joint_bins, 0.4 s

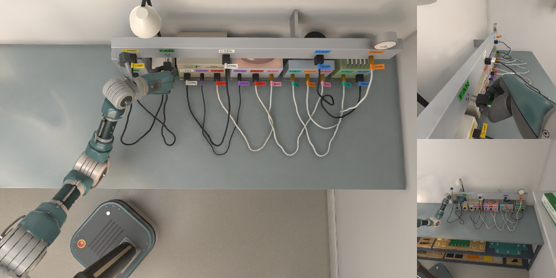R joints 18 38 75 92 -27 -81 67, 157 -818 1080, 35 -53 -77, -81 -58 3, 9, tips 15 31 124, 15 66 125, 7 45 62, -10 43 56, -22 42 51. Torso joints 761. Base. Camera -196 -616 2125, 8 -11 -99, -76 -65 0

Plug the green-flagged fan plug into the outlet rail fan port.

130 131 126 122 127 130 130 0 128 128 128 128 128 128 128 128 128 128 128 128 128 128 128 128 128 128 128
